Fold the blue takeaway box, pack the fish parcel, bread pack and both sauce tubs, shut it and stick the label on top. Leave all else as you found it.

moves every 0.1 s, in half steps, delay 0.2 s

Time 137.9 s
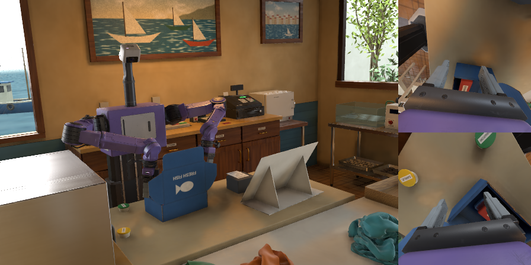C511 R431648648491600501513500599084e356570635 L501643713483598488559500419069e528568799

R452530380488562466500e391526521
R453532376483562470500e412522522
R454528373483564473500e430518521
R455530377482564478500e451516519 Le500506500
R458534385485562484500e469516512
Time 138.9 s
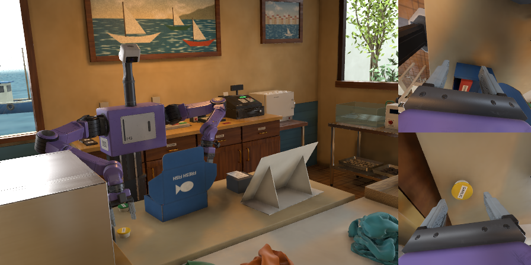C511 R414663605516596478580500559084e331578641 L501643713484598488559500419069e528568799

hold
hold
hold
R500522500
R500542500
R500554500
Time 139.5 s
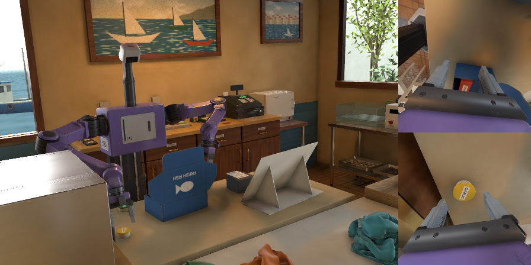C511 R414664605516596478581500559084e331579640 L501643713484598488559500419069e528568799

R500546500
R500532500
R498520501
hold
R500504500
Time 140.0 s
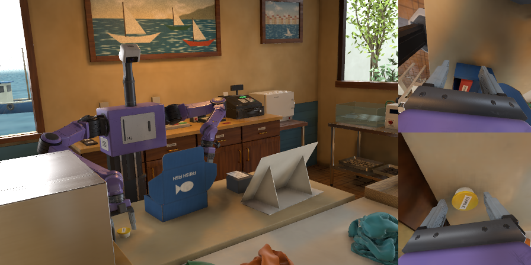C511 R414673605516596478581500559084e334581640 L501643713484598488559500419069e528568799

hold
R500500500500500500467
R500500500
hold
hold
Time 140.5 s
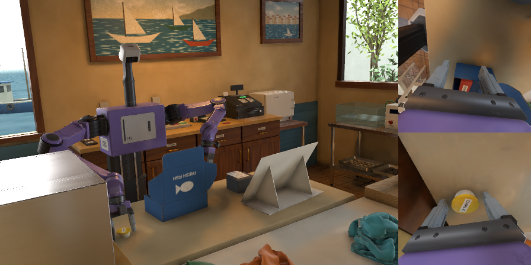C511 R414674605516596478581500559055e334581640 L501643713484598488559500419069e528568799

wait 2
R503474503e490496503
R507446512e485486504
R518418535500502500500e481476505
R529412561500504500500e491474502
R546420586500506500500
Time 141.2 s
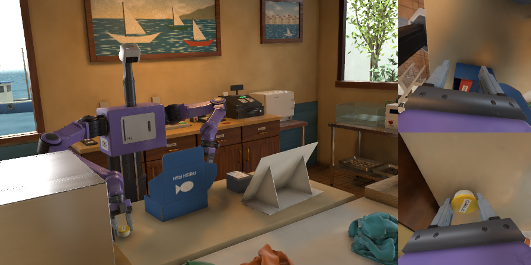C511 R415667607516596477581500559055e332580640 L501643713484598488559500419069e528568799

R558434600
R570444606
R577448602501498502500e566478480
R588454596501492502500e579482480
R597458589500488500500e593482481 Le500494500
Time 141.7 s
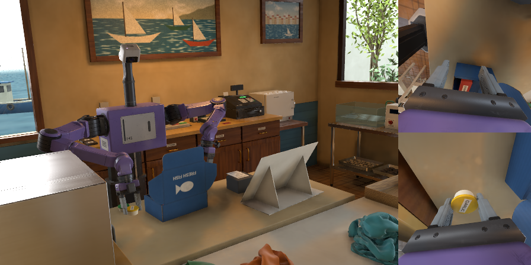C511 R427652626516596477582500557055e338574638 L501643713484598488559500419069e528568799

R607464581502490499500e607482486
R613468576e620478493
R615480572502500499500e627486501
R611490567500504500500e623492509
R591510555
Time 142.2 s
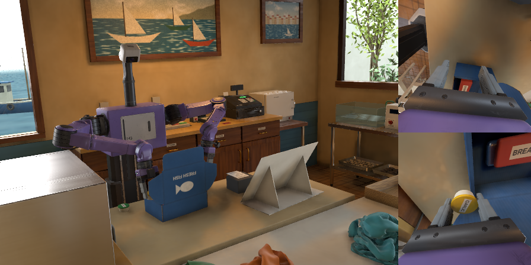C511 R449645643517596478579500561055e361570635 L501643713484598488559500419069e528567798

R567528538499504498500
R536530522
R515518509
hold
hold
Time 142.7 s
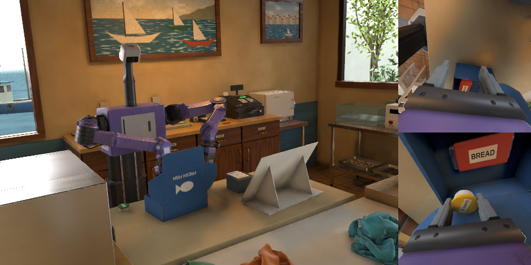C511 R462649652516596477581500559055e377572638 L501643713484598488559500419069e528567798

hold
R500500500
R500520500
R500552500e507530499
R500584500e514550504
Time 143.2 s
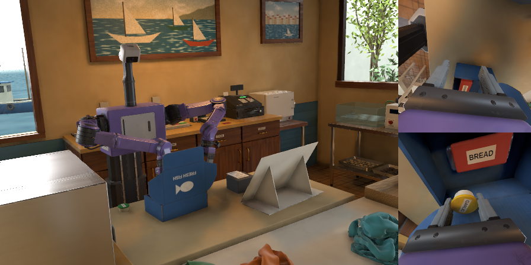C511 R462649651516596477581500559055e377572638 L501643713484598488559500419069e528567798

R500600500e512562506
R500596500
R498582501
R498560501
R498538501
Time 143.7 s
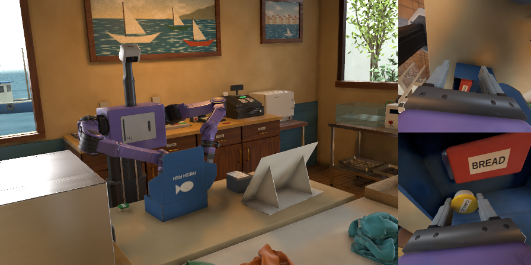C511 R462666651516596478581500559055e380582639 L501643713484598488559500419069e528567798

R500522500
R500512500
R500504500500500500514
R500502500
hold
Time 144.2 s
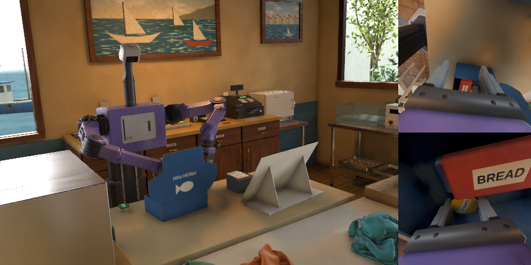C511 R462673651516596477581500559060e381585640 L501643713484598488559500419069e528567798

hold
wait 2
R500456500e487480493
R499412498e484456490
R500374500e480434488
R494370502501496502515e477430490 Le500502500
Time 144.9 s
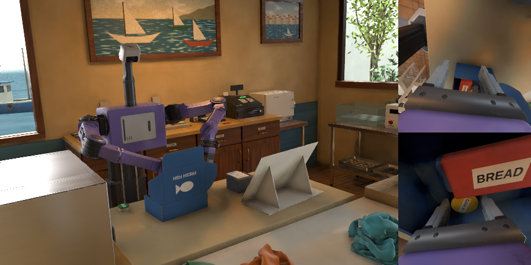C511 R462668651517596477581500559069e380582639 L501643713483598488559500419069e528567798

R473388514507480505500e457442488
R448416524512462511500e437458486
R425450535517448517500e430480487
R415474541518440522500
R410492542517436525500
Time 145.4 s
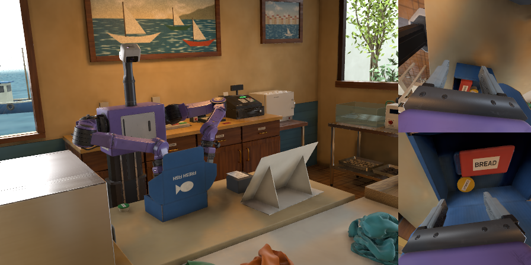C511 R456646655516598485569500572084e370571636 L501643713483598488559500419069e528567798

R412502540517434527500
R412510538515436531500e470506498
R411516536512436534500e482508499
R408520533510438535500e483508498
R403522530507438538500e492502499
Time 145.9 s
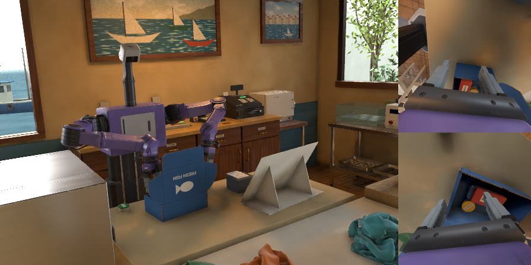C511 R435647663497600500525501597084e361572635 L501643713483598488559500419069e528567798

R396526527503438539500e494502499
R392532526501438540500e500504500
R394534524497438541500e510502500
R398534523494438541500e521506501
R411530520489438537500
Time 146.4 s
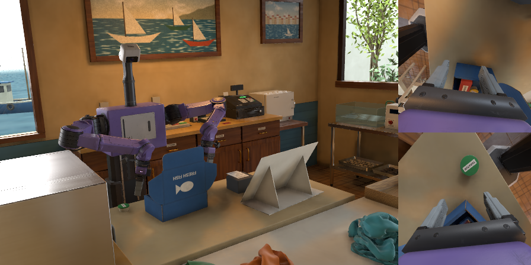C511 R414653669471596494481500598084e359573635 L501643713484598488559500419069e528567798

R426526516486438534500
R442522508484436531500
R454522504484438528500e560508508
R467532501485446523500e556520506
R477542500488458517500e545532508
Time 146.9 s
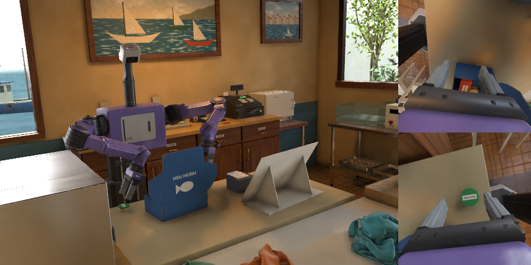C511 R401658671459586471443501582084e368573636 L501643713484598488559500419069e528568798

R487536500492474509500e532530508
R494520499
R497508500498496501500
hold
hold
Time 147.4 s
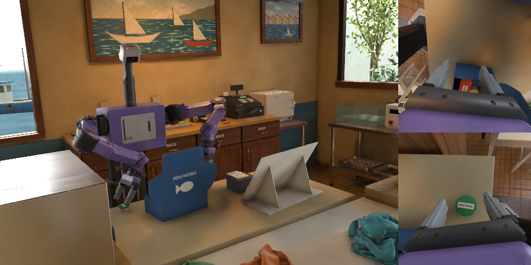C511 R398664671459581458428500569084e375578637 L501643713484598488559500419069e528568798

hold
R498520501
R500538503
R500546503
R500540500
R500528500e497526503
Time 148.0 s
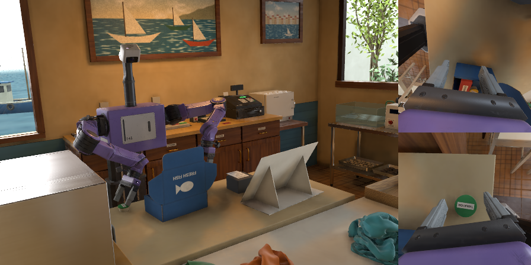C511 R398668671459581458428500569084e376581638 L501643713484598488559500419069e528568799

R500518500
R500510500
hold
hold
R500500500500500500467
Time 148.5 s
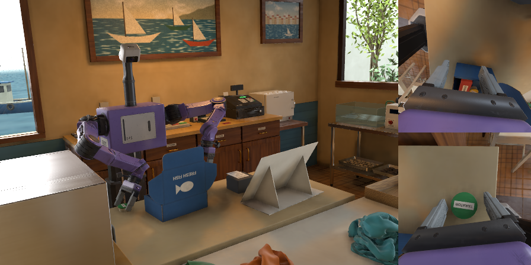C511 R398672671459581458428500569084e376585638 L501643713484598488559500419069e528567798

hold
hold
hold
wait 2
R504472499500496500500
R513442494500490500500
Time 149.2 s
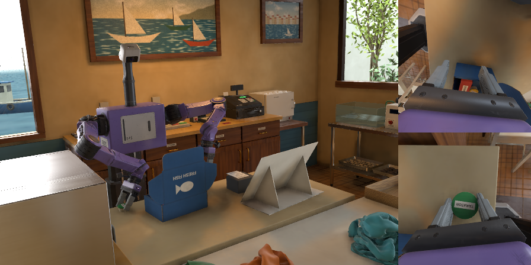C511 R398672671459581458428500569055e376585638 L501643713484598488559500419069e528567798

R536410484500476500500e501434494
R558398473500460500500e499434498
R585402465500444500500e501446502
R607414460498432501500e504466502
R625432463498426501500e511490504
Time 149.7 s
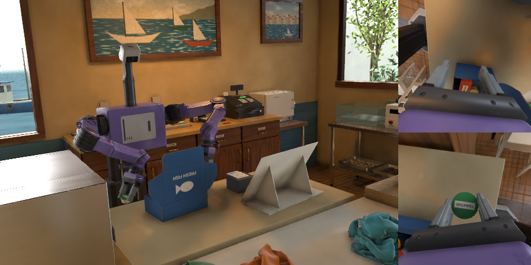C511 R406656667469581451415500553055e375573637 L501643713484598488559500419069e528567798

R638444471499426498500e514512504
R647460484499426498500e521530504
R651472493499426498500e525548508 Le500504503
R652486500499424498500e526562510
R655494504500424497500e526564513
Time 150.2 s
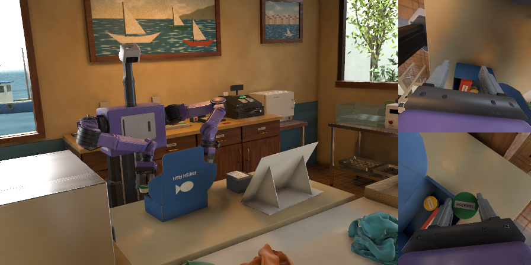C511 R435645662497581441400499503055e379575638 L501643713484598488559500419069e528568799

R654496506500426497500e527556514
R654492509500426497500e532544518
R652488513500426497500e534536519
R646492518500426497500e534526519
R618514518500440497500e528530519
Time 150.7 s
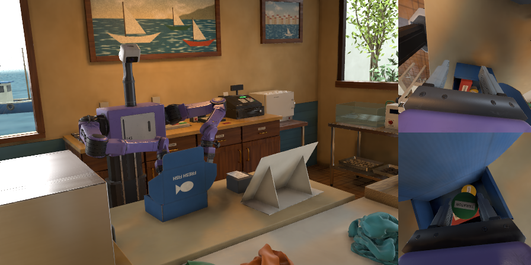C511 R467643663527581448412499452055e386586642 L501643713484598488559500419069e528568799

R584534515500456497500
R544536510500474497500
R519522505
hold
hold
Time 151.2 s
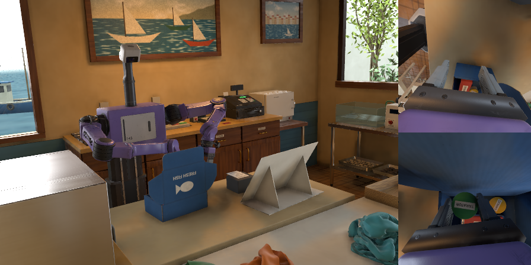C511 R484647666542581459431499428055e391590645 L501643713484598488559500419069e528568799

hold
R500536500
R500570500e500534510
R500598500e503548516
R498602501e501550517
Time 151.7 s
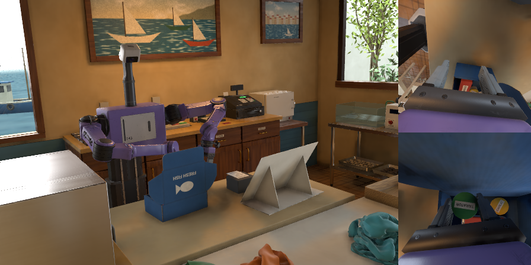C511 R484654666542581459431500428055e391592645 L501643713484598488559500419069e528568799

R498590501e503542516
R498572501e503532513 Le502494499
R498548501
R498530501
R498518501
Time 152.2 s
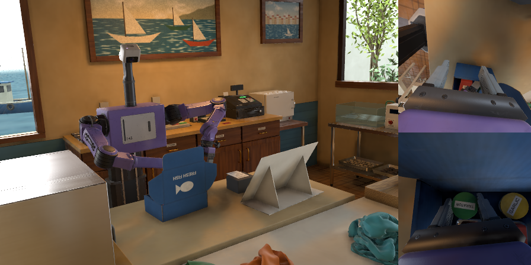C511 R484670666542581459431500428055e391601649 L501643713484598488559500419069e528567798

R500510500500500500514
R500504500
hold
hold
hold
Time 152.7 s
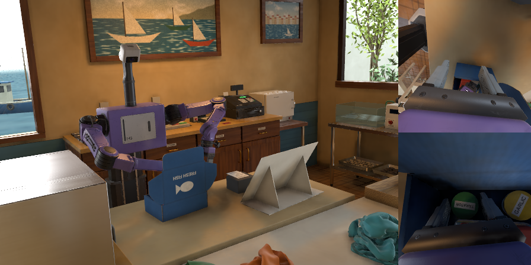C511 R484672666542581459431500428069e392601649 L501643713484598488559500419069e528567798

hold
R500458500e495484491
R500416500e493466482
R502380499e491450476
R496374498500502500500e495444478
R475382492504516505500e491444479
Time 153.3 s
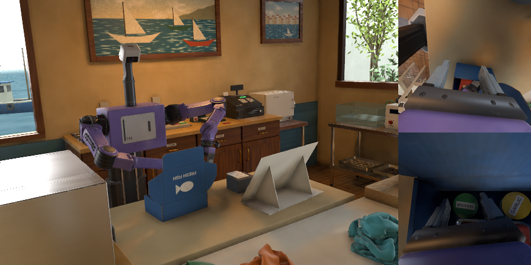C511 R484664666542581459431500428069e391597647 L501643713483598488559500419069e528567798

R450396486509532508500e485444479
R418416479516548513500e477446478
R396434473520558515500e463444473
R381446468524564517500e448442470
R376452464527566514500e435440470
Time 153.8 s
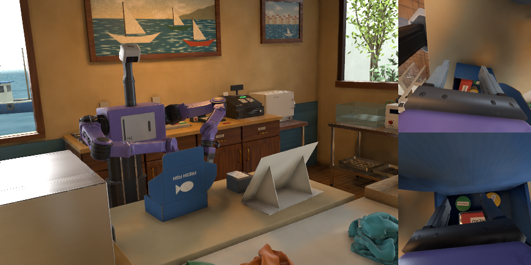C511 R473641663529586458416501445069e386586642 L501643713483598488559500419069e528567798

R373454461528566513500e421444472
R375458463529566510500e411446476 Le500496500
R383460466526568507500e411452482
R396466471524564504500 Le500500500
R431476481518546503500
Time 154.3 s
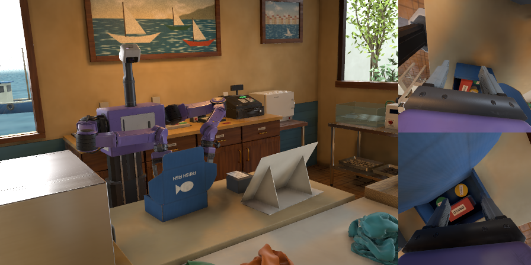C511 R450632656506594467401501484069e370574636 L501643713483598488559500419069e528567798

R464488491510526502500
hold
hold
hold
R499500498
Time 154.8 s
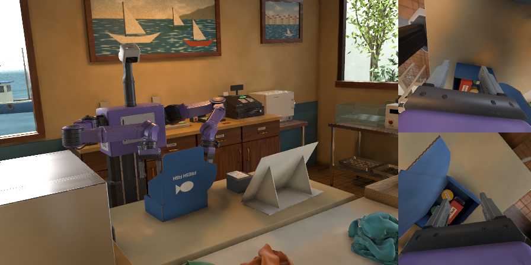C511 R439628653498597475401501510069e362571635 L501643713484598488559500419069e528567798

hold
B499500500
B490500502
B475500505
B460500509
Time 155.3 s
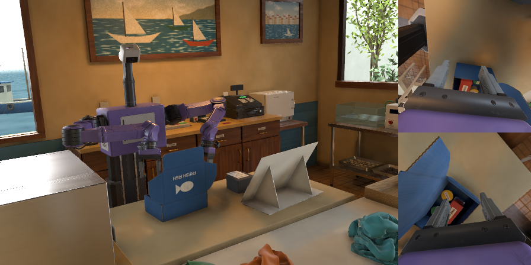C511 R438628653497597475401500510069e361571636 L501643713484598488559500419069e528567799

B452499511
B454499512
B464500508
B481500503
hold
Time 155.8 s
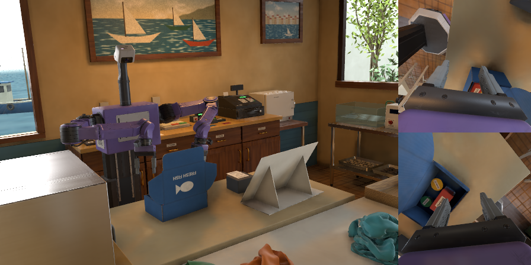C511 R429627672499597474400501507069e353571652 L489642734484598487562499421069e514567821

hold
hold
hold
hold
hold
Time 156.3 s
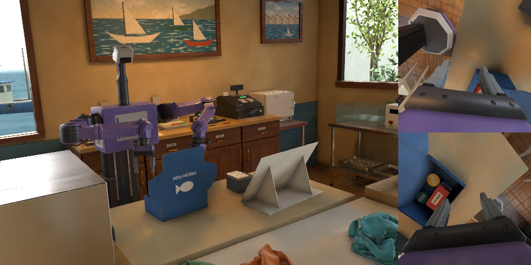C511 R429628673498597475400500507069e353571653 L489643735484598487562500421069e513567822

hold
hold
hold
hold
R507486474507514499481 L513478469502502499481
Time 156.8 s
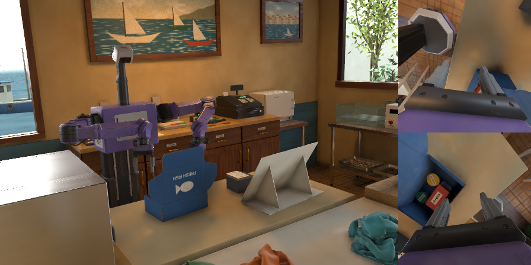C511 R429628673498597475400500507069e353571653 L489643735484598487562500421069e513567822

R514476445513530497500 L530460435
R523466420519542495500 L540440406502502496500
R524464411521546494500e496490501 L542436399502502496500
R522462413522546492500e500496500 L542430402505508493500
R522460416521546491500 L544430408505514491500e493456403
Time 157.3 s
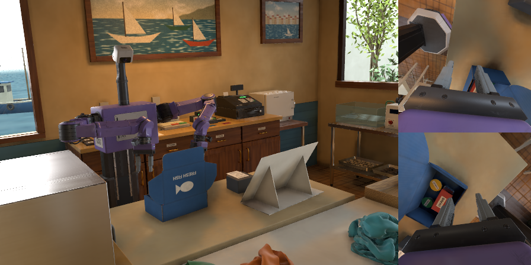C511 R432624663496599485404500527050e352569653 L494635723485598489561500421050e515559809

R522462416521546491500 L547432408505516491500e488460402
R522466413518546491500 L549438404504512492500e484472405
R524468411517546489500 L549442399503504495500e479476404
R525470410514546489500 L545448394502498496500e475484399
R525480416510544490500 L541456392500494497500
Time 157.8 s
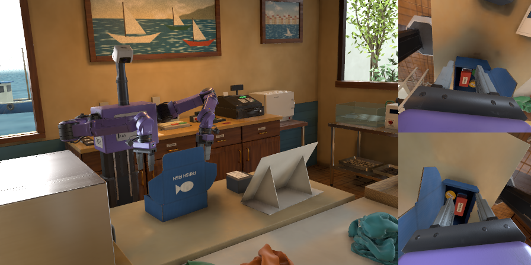C511 R436616645500600501418500557050e353568654 L504621703490599494554500416050e512551789

R524488424508540491500 L538462395499492498500
R522504436505536493500 L531482405499492498500
R521516450503530495500 L525500423499492498500
R515518467 L515510452
hold
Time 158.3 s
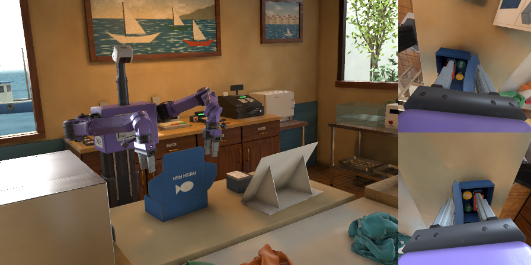C511 R441614630506600506436499577050e359568655 L511614683491599494557501418050e505551767

R502502496499502498500
L501500502
R500498503 L501500502
hold
hold
